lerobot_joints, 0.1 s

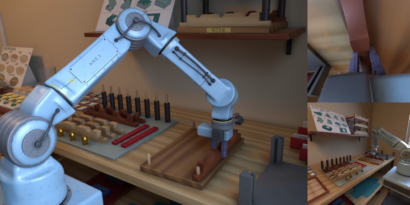R joints 5 54 -39 96 30 54 98, 539 -275 38, 1 0 -100, -5 100 0, 22. Torso joints 585. Camera -259 -655 492, 74 60 -30, 61 -79 -6
{"j1.pos": 5.1, "j2.pos": 53.9, "j3.pos": -39.1, "j4.pos": 95.7, "j5.pos": 30.3, "j6.pos": 54.3, "j7.pos": 98.0, "grip.pos": 30, "t1.pos": 584.8}

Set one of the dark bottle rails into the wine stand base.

{"j1.pos": 5.0, "j2.pos": 52.1, "j3.pos": -40.0, "j4.pos": 101.2, "j5.pos": 32.4, "j6.pos": 51.5, "j7.pos": 98.3, "grip.pos": 0, "t1.pos": 584.8}
